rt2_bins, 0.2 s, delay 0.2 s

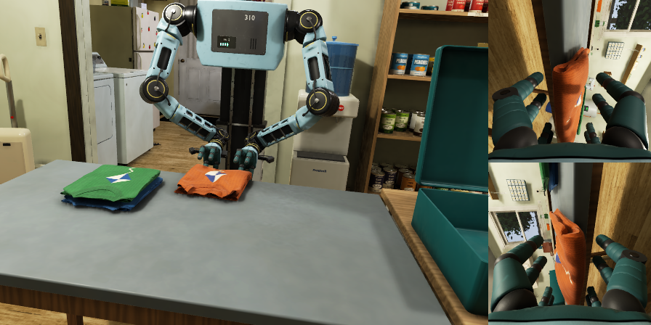R 301 -59 13, 97 1 -24, -24 1 -97, 74, tips 18 -45 131, 19 45 131, -19 45 131, -19 -45 131. L 305 64 14, 97 -9 -24, 24 -1 97, 75, tips 19 46 131, 19 -45 131, -19 -45 131, -19 45 131. Base. Camera 1447 208 413, -95 -11 -30, -14 99 6

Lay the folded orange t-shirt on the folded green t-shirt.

0 129 128 128 127 122 128 124 128 131 128 128 125 128 128 125 128 128 131 128 129 128 128 127 122 128 123 128 125 128 128 131 128 128 131 128 128 125 128 128 128 128
